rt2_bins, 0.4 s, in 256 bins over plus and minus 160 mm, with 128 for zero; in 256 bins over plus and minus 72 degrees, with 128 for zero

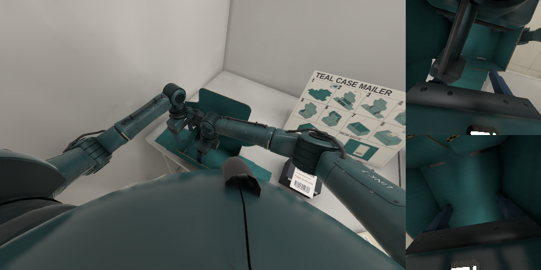R 443 60 775, 2 6 -100, 93 -36 0, 100. L 463 160 846, -8 -10 -99, -93 37 4, 77. Base. Head 11 54. Camera 99 13 1378, 58 11 -81, 18 -98 0

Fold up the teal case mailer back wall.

0 118 116 173 125 129 128 116 133 126 125 128 128 128 157 128 128 128 128 128
